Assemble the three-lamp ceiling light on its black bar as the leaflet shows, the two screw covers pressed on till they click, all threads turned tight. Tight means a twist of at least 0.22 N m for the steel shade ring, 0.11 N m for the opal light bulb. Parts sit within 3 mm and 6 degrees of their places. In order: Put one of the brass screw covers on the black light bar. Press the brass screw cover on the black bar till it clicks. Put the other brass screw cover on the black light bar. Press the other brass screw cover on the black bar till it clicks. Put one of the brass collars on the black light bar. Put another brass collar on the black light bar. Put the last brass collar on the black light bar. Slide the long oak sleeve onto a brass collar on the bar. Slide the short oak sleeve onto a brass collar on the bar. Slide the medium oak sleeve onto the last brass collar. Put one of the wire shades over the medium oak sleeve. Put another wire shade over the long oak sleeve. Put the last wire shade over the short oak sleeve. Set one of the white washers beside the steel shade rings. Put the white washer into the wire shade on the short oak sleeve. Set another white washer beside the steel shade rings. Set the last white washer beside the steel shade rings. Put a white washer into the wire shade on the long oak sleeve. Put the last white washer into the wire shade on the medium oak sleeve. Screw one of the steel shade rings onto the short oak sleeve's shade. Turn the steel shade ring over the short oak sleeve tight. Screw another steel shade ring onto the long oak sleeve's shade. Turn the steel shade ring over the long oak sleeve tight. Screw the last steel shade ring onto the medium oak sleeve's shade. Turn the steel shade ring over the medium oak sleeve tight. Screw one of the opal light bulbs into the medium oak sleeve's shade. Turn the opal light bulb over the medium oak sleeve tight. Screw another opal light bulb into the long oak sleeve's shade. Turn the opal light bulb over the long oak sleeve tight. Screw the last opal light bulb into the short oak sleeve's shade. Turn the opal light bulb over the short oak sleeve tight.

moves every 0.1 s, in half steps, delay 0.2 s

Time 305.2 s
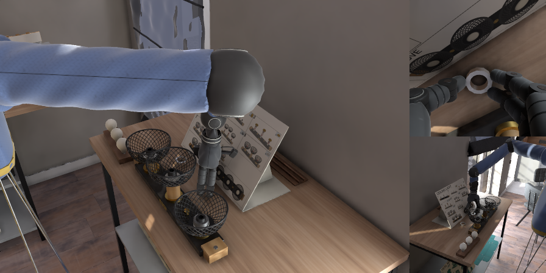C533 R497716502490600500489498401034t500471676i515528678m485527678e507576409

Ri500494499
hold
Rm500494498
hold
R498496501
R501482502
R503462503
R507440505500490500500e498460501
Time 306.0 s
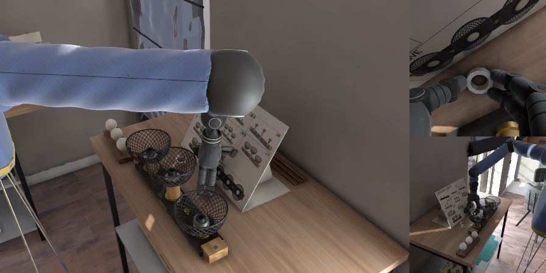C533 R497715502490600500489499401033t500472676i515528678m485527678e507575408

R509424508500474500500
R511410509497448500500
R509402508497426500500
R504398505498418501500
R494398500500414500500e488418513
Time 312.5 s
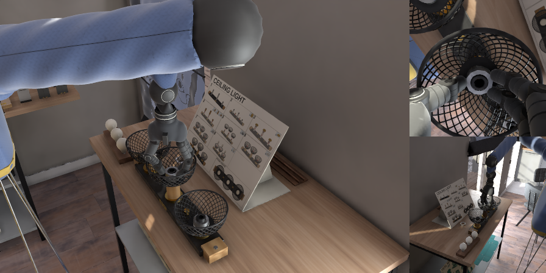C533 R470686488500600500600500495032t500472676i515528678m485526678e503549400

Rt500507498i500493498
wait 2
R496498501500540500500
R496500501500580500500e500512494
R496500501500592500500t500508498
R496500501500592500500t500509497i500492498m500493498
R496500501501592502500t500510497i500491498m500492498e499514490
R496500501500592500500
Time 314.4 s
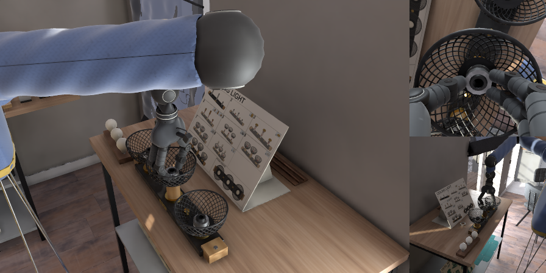C533 R471687489500600500420500440032t500471676i515526678m485524678e504557397

R496500498498594501500e501512489
R496500498498592501500
R495500497500594500500e498512491
R495500497500594500500
R495500497501592502500e498514483
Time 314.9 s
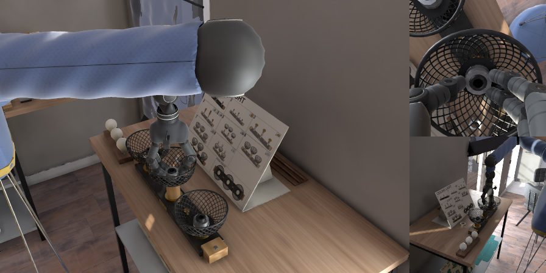C533 R471687489500600500403500525032t500471676i515526678m485524678e504559396

R495500497501594502500
R492500497500592500500e499512490
R492500497500592500500e499510490
R493500498498594501500e501510489
R492500499500594503500
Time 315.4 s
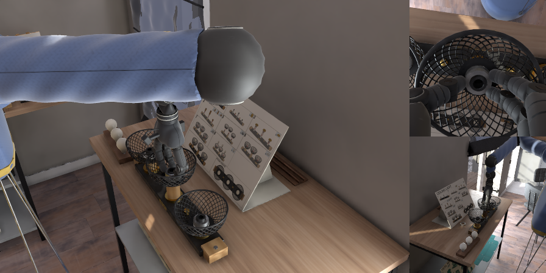C533 R471687488501600501459500591032t500471676i515526678m485524678e504561394

R490500498501594502500e496516490
R492500499500592500500e499512493
R492500499500592500500
R491500502500586500500t500508498i500494499m500495499e500512494
R491500502500554500500t500503499i500498499m500498499e500506494
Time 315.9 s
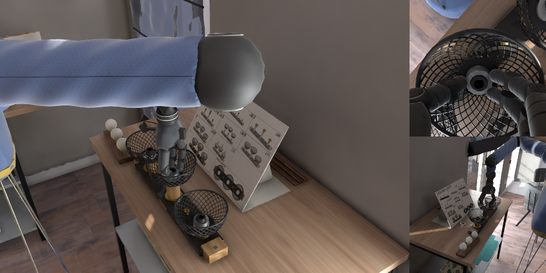C533 R471687488500600500545500589032t500472676i515527678m485525678e504564393

Rt500499500i500501500m500501500e500502494
Rt500497500i500502500m500502500
R493500501500492500500t500496500i500503500m500503500
R494500500500460500500
R497498500500424500500t500499500
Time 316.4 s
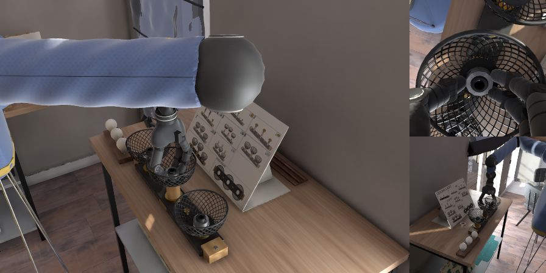C533 R470687488500600500564500577037t500469676i515530678m485529678e504564394

R498498501500408500500e498494494
R498498501500406500500
R498496501500406500500
R497496500499406498500m500501500e499494498
R498498501499408498500t500499500m500502500
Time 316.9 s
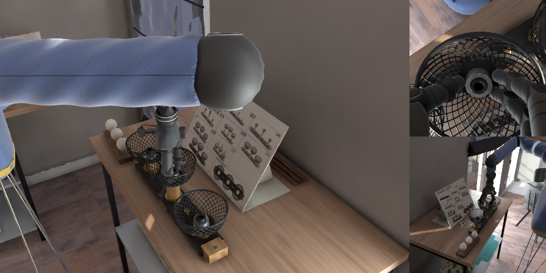C533 R471687488500600500487500599040t500468676i515531678m485530678e504563393

R498498501500408500500e499490496
R498498501500406500500
R500496503502406499500
R498498501502406499500e496496495
R498496501499408498500
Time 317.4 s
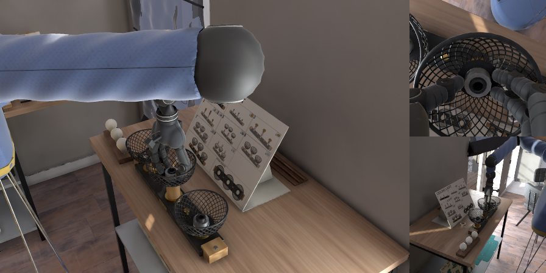C533 R471688488499600500415499552042t500467676i515531678m485532678e504561394

R497498503499406498500
R497496503500406500500e499494498
R496498501500408500500
R497498503502408499500e499492498
R497498503499408498500
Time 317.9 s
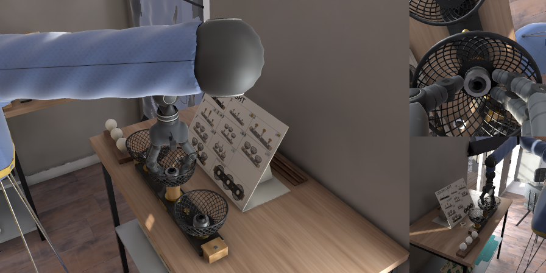C533 R471688488499600500406499466042t500467676i515531678m485532678e504558396

R497496503499406498500
R494498502500406500500e499496496
R496498501500408500500
R496498501500408500500e499492498
R494498500500408500500
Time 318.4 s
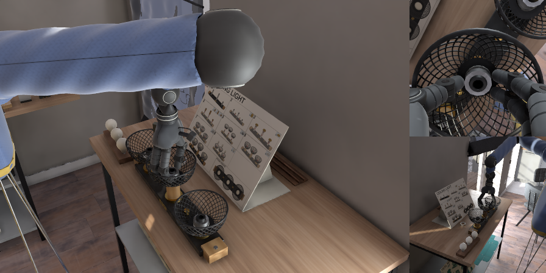C533 R471688489500600499476499403042t500467676i515531678m485532678e504556398

R494496500502406499500
R496496501502406499500e497492497
R496498501500406500500
R496498501499408498500
R496498498499408498500e498494501
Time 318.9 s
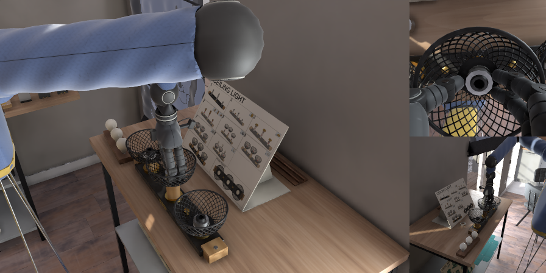C533 R470688489500600500562500421042t500467676i515531678m485532678e503553399

R496498498500408500500t500504500i500495500m500494500
R497496500500406500500e498492494
R497496500500414500500t500504500i500499500
R496498501500446500500t500504501i500501500m500499500
Rt500499500i500499499m500498499
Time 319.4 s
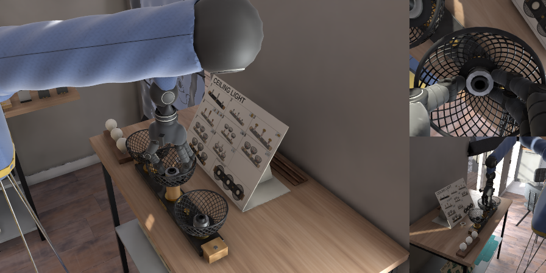C533 R470688488500600500599500488036t500470676i515529678m485528679e503550400

Rt500503499i500495499m500495498
Rt500506497i500491498m500491497
R496496501500506500500t500508497
R496496501500540500500t500508498i500492498m500491498e499502496
R497496503500576500500t500509498i500492498m500490498
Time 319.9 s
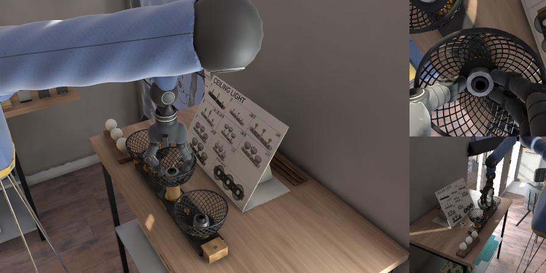C533 R470688488500600500600500494033t500472676i515528678m485528678e503551400

R497496503500592500500
R497496503500594500500t500509497e501512492
R497498503500594500500
R496498501500594500500e501512489
R497496500500592500500
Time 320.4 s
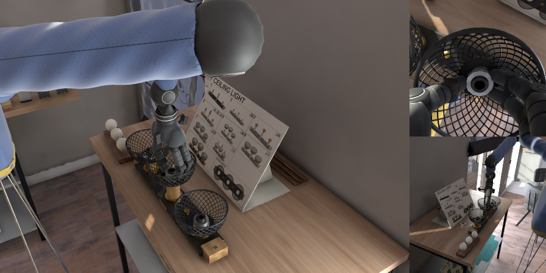C533 R470688489500600500556500417033t500472676i515528678m485527678e503553400

R497498500500594500500e499512490
R497498500500594500500
R497496500500594500500
R496496498500592500500e500512487
R496498498500594500500
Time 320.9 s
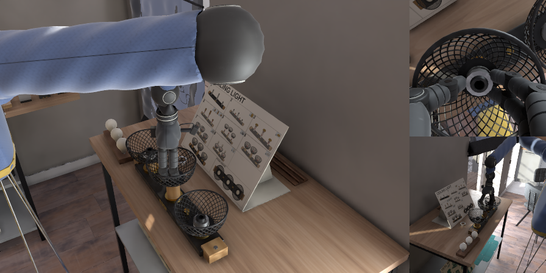C533 R471688489500600500479500402033t500471676i515527678m485526678e504556398

R496498498500594500500e500510487
R496496498500592500500
R496498498500594500500i500495499m500494498
R496498498500594500500e500510487
R496496498500594500500
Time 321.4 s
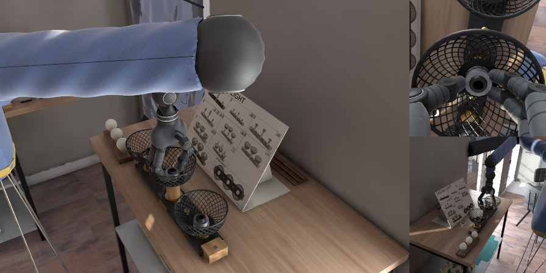C533 R471688489500600500411500455033t500470676i515526678m485525678e504559396

R496498498500592500500
R495498497501592502500e497510487
R495498497500594503500
R495498497498594501500
R495498497500594500500e499512490
